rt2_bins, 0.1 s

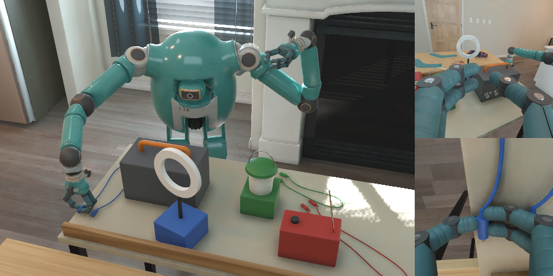R 622 -427 820, 3 1 -100, 36 93 2, 6, tips 0 -14 128, 12 7 129, -12 10 129. L 304 292 1221, 68 -73 -7, -73 -68 4, 13, tips 0 16 145, 12 -14 146, -12 -14 146. Base. Camera 1978 -5 2019, -83 2 -56, 5 100 -3

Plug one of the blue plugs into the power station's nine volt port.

0 128 128 136 128 128 128 255 128 129 128 128 128 128 128 128 128 128 128 128 128 128 128 228 128 128 128 128 128 128 128 128 128 128 128 128
